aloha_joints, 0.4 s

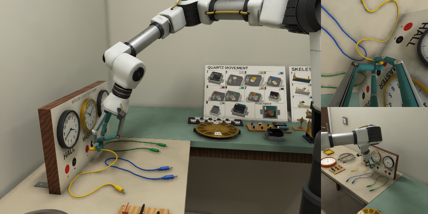R joints 99 44 -124 91 -107 49 -115, 633 -238 62, 39 -4 -92, 91 -14 39, 14, tips 0 28 181, 6 0 199, -6 0 199. Torso joints 455. Camera 405 567 433, 3 -96 -27, -100 -3 0
[1.724, 0.763, -2.171, 1.581, -1.867, 0.854, -2.000, 0.08, 0.000, 0.028, 0.181, 0.006, 0.000, 0.199, -0.006, 0.000, 0.199, 0.455]

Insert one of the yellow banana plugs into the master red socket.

[1.715, 0.751, -2.162, 1.538, -1.841, 0.847, -2.038, 0.18, 0.000, 0.027, 0.181, -0.018, -0.003, 0.189, 0.020, -0.001, 0.188, 0.455]
